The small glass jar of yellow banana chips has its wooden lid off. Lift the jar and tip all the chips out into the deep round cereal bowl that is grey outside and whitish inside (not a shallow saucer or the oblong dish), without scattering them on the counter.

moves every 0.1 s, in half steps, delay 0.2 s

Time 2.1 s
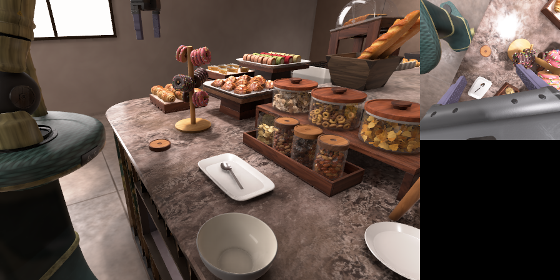C524 R445512482499600500527500596110e405442415

hold
R504502498498500496500
R509506496498500492500
R520516490497500484500
R531524485494500474500
R538532482491498469500
R546536480491498467500
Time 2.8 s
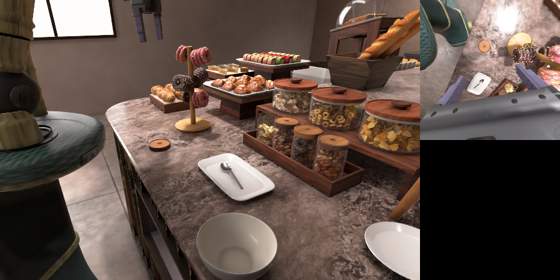C524 R448515480508600498527500596110e404442415

R550540480492500466500
R555542480492500466500
R556544482490498465500
R560546482490498465500
R564548480492498466500
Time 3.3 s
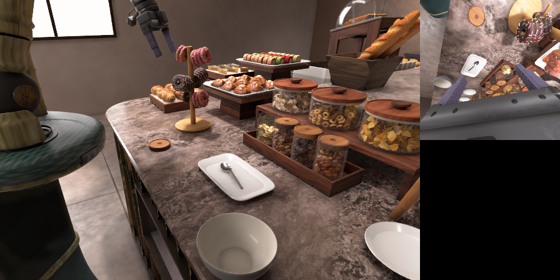C524 R462526475539592490526500597110e402442416

R566550481492498466500
R572554483491498464500
R577558485491498464500
R578560487493498468500
R581560487494496470500e503560588
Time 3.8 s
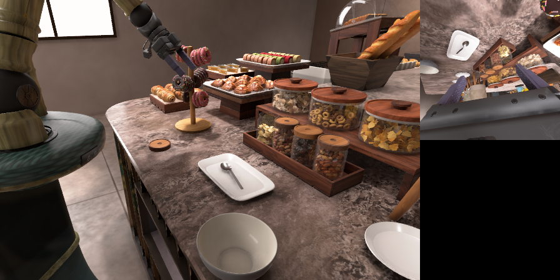C524 R480540470566573484524500597110e403447428

R581560492495496471500
R580560495494496474500
R581560498495496476500
R582560500497494479500
R582560505498492483500
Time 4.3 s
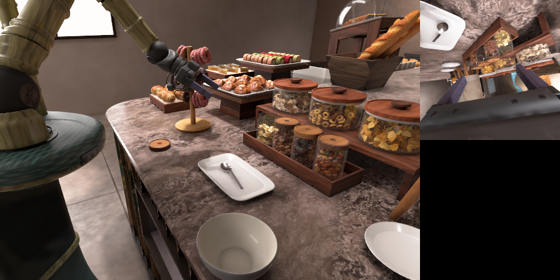C524 R502557467583552482521500598110e406465451

R582562509499492485500
R581562516499492489500
R579562521499490494500
R572556525500488496500e576556496
R561548528500488500500e583534478
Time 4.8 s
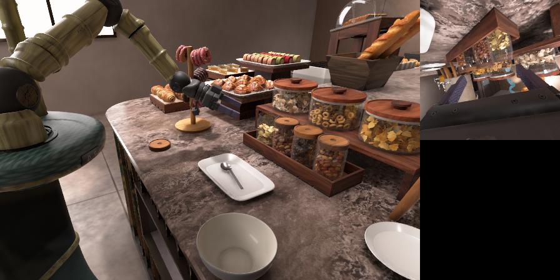C524 R524575469590541487514500599110e418489466

R546534526501490502500e567520474
R529520519502492504500e544512481
R515510513e523504489
hold
hold
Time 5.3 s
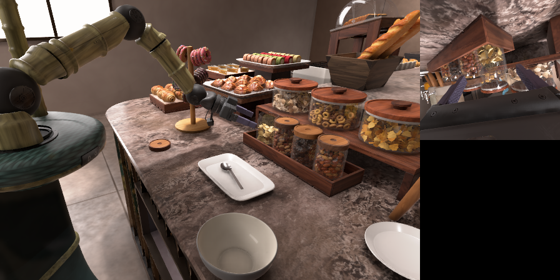C524 R537585475591542495505500600110e435499462

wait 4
R500498500
hold
hold
hold
R506500499500504500500
R514502502500508500500
R526508503500514500500
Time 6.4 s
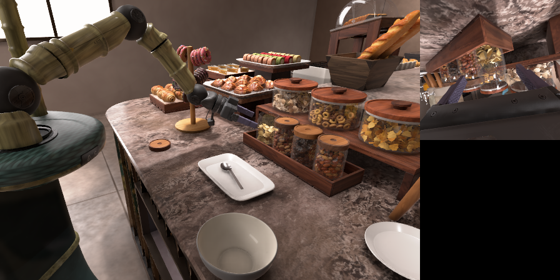C524 R537585475591542496505500600110e436499462

R536512505500520500500
R543516501500526500500
R546518498500528500500
R542516491500526500500
R534514488500524500500
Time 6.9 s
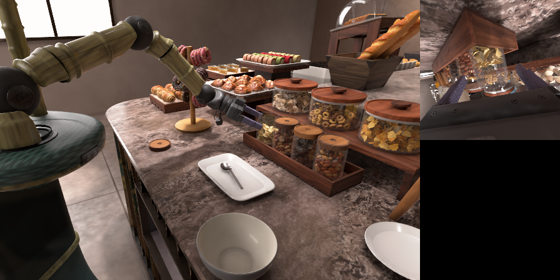C524 R545588476589542481521500598110e442508461

R524508490500516500500
R514506493500510500500
R507502497
hold
hold
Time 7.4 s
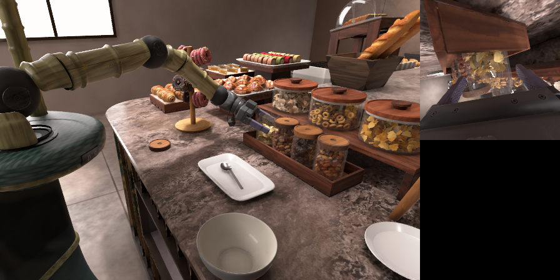C524 R553591473583543465539500592110e451521457

hold
R500498500500500500460
R500498500500500500460
R500498500500500500460
R500500500500500500471
hold
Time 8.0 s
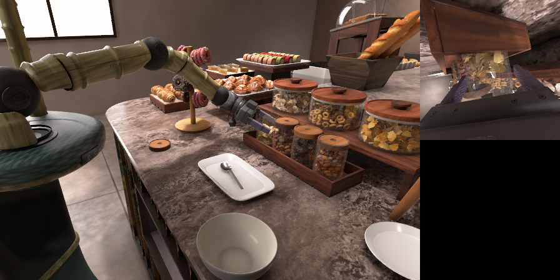C524 R554591473583543464539500592090e452521457

hold
R500494500
R499482498
R499462498
R499440498
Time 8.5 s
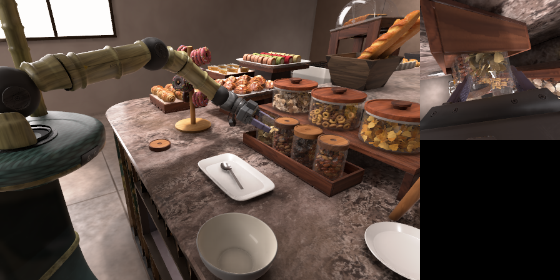C524 R554591473583543464539500592082e452521457

R491428495
R477422489499496498500
R456434474499492498500
R437460457500492500500
R430482438496496502500e446424499
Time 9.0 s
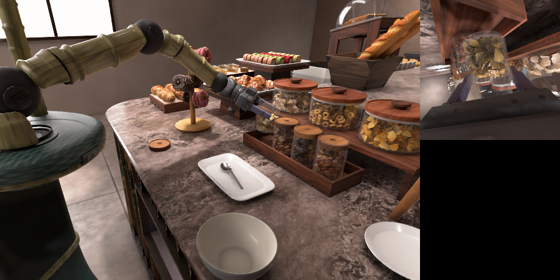C524 R552576472584542466538500593082e448506456

R435494421493504503500
R443498405491514504500
R450498397491522504500
R455500393489528505500
R456502392487530506500
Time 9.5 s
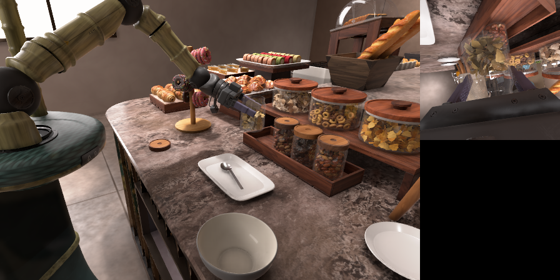C524 R535570454583542464538505593082e435487456

R458504391487528506500
R458504391488528508500
R458504391488530508500
R458502391489528510500
R458502391488528512500e526490472
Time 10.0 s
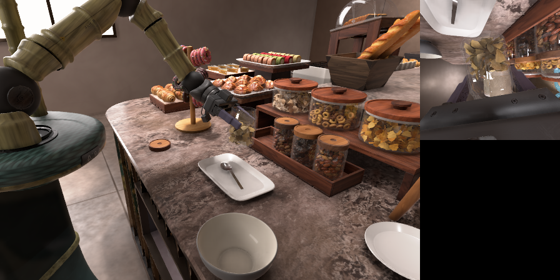C524 R522571425569542441558517579082e435482452

R456502392487526515500e532492469
R458504396488524517500
R456502397489524519500
R457500398488524521500
R459500398489522523500
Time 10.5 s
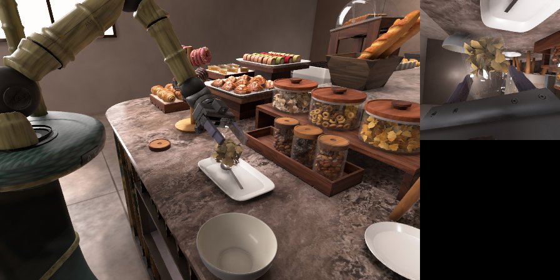C524 R511572396546541422573533560082e442480445

R457502398490522525500
R458502400493520526500
R459502402493520528500e541500447
R459502402493520528500e543500441
R457502403495518527500
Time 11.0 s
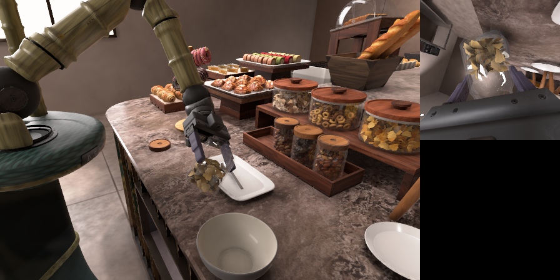C524 R499572368519541411573554541082e451479435

R458500405498518528500
R461500410500518527500
R467500418501518524500
R473500435502514519500
R479500457502508513500
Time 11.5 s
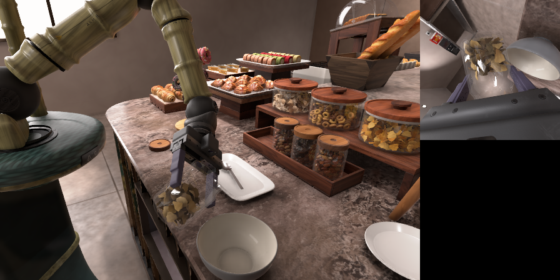C524 R488573342493540409562573527082e462480419

R489498477501504506500
hold
hold
hold
R498498501
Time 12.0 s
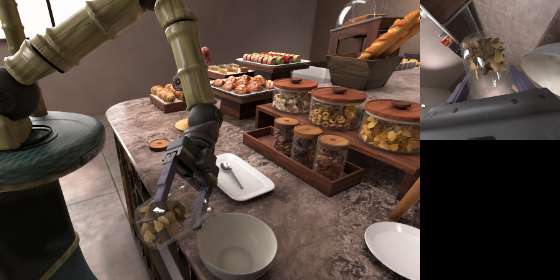C524 R483574331482540410556579524082e466481411

R498498501499500503500
R500498500
R502500499500498504500
R504502498501496506500
R505504497501494515500
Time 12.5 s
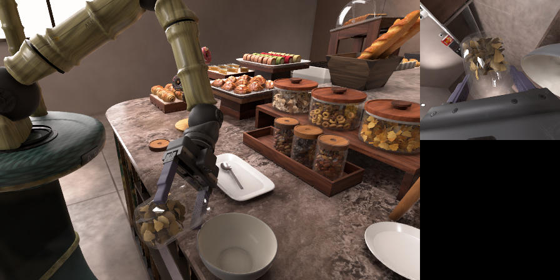C524 R483573331481539410556580523082e466481411

R509506496501490524500
R513508494501488530500
R514508493502488532500
R514506493503488534500
R513506496503486534500
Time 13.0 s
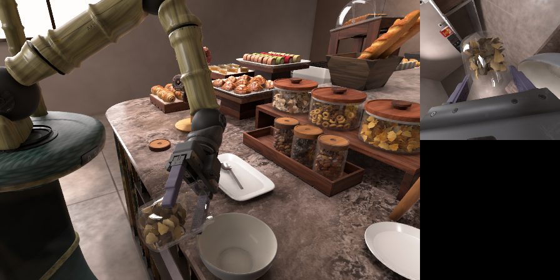C524 R485575330481537409539588528082e468483409

R512504497501486533500e511512486
R512502497499488534500
R511500495499490534500
R511498495499490534500
R510498497497490535500
